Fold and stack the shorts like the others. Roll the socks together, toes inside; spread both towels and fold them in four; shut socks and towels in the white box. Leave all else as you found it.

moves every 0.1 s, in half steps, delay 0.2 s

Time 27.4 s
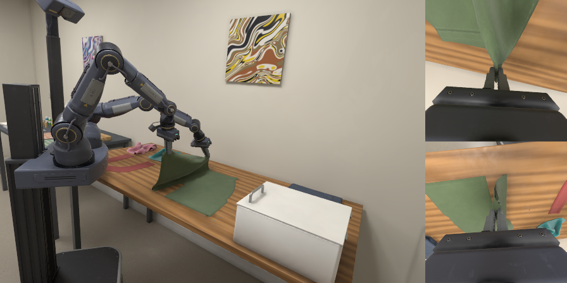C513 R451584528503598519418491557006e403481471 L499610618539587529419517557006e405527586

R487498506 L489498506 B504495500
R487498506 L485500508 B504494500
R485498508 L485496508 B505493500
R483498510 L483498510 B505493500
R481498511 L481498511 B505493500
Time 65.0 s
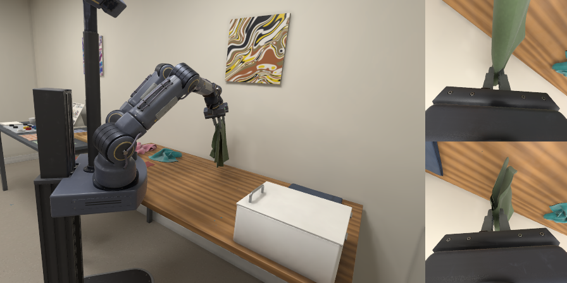C513 R512555572529588539404526514012e471494475 L519555622530587539404526514010e437486558

hold
B501499499
B506497496
B515492491
B526486485
B536480480
B543475475
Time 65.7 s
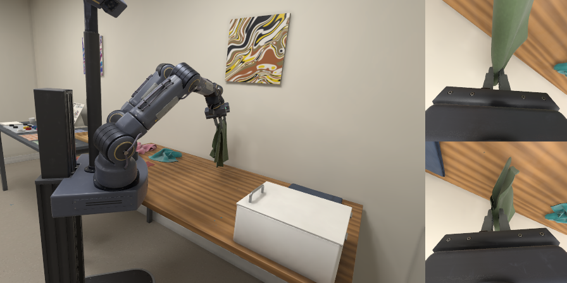C513 R517554569530587538405526515012e478494472 L525554619531587538405527516010e445487556

R497496496500500500500 B549471471
B554468467
B558466465
B559465465
B562464463
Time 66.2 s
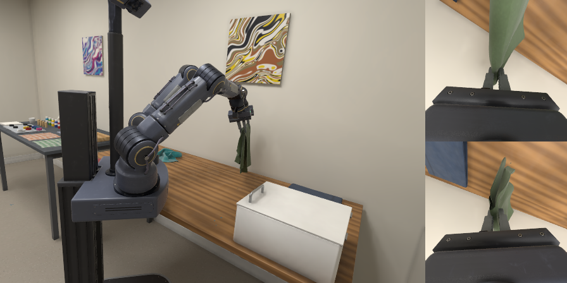C513 R554555549533588535407526525012e505494456 L567555598534587535407526525010e481487543

B560465464
B556468466
B551470470
B545474473
B537479478
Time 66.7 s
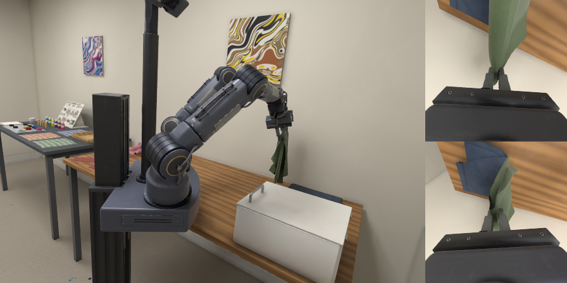C513 R595555520537588530410525537012e534494434 L614555567538587530411526537010e521486523

B529484483
B519489489
B509495494
hold
hold
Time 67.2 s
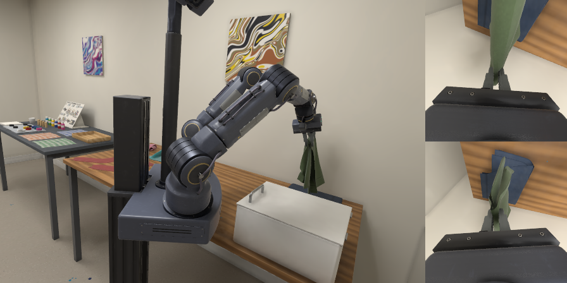C513 R615555503539588528413525542012e546494423 L637555549540587528413526542010e538486513

hold
hold
hold
hold
hold
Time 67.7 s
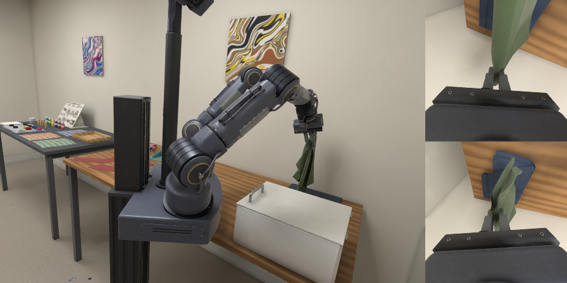C513 R614555503539588528413526542012e546494423 L637555549540587528413526542010e539487513

R498498498
hold
hold
hold
hold
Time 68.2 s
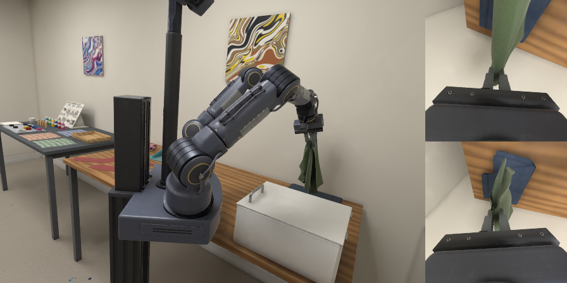C513 R615555503539588528413526542012e546494423 L637555549540587528413526542010e539486513

hold
hold
hold
hold
hold
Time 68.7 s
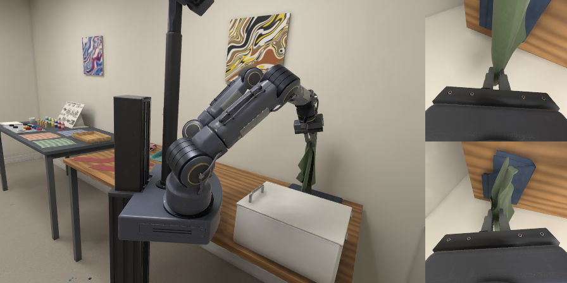C513 R615555503539588528413526542012e546494423 L637555549540587528413526542010e539486513

hold
hold
hold
hold
hold
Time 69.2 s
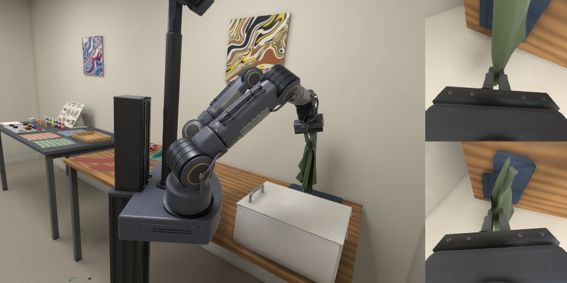C513 R615555503539588528413526542012e546494423 L637555549540587528413526542010e539486513

hold
hold
hold
hold
hold
